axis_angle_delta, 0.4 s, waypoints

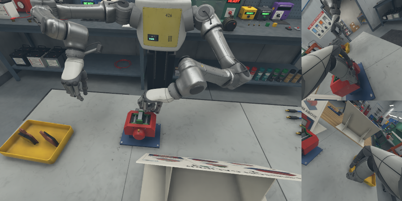R 638 -273 1046, 0 0 -100, 100 -1 0, 8, tips 16 33 135, 16 68 136, 7 47 80, -11 43 71. L 629 -2 982, 7 -26 -96, -8 96 -26, 7, tips 17 -35 122, 19 -69 123, 7 -48 69, -11 -46 61. Camera 1059 64 1463, -71 -9 -69, -14 99 1

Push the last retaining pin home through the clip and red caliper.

right position: 0.0 0.0 0.0; gripper: 0.8; thumb: 0.0 0.0 0.0; index: 0.0 0.0 0.0; middle: 0.0 0.0 0.0; ring: 0.0 0.0 0.0
left position: -0.5 0.8 4.4; rotation: 0.97 0.24 0.01 1.4; gripper: 1.3; thumb: 0.0 0.5 0.0; index: -0.1 -0.2 0.0; middle: 0.0 0.1 1.0; ring: 0.0 0.3 0.9
